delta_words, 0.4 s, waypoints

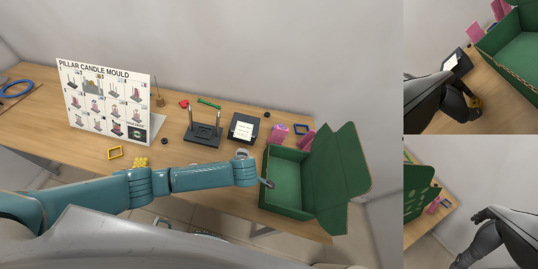R 560 368 199, 0 100 0, 22 0 98, 96, tips 15 -12 123, 21 106 124, 4 106 125. L 147 596 274, 1 100 0, -21 0 -98, 14, tips 15 -25 124, 15 -65 125, 6 -44 70. Base. Head 12 54. Camera 617, 0 81 59, 100 0 0

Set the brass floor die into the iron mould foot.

R right 0 L up 5 tipaway 0 close 14t502488497i501510497m500500495
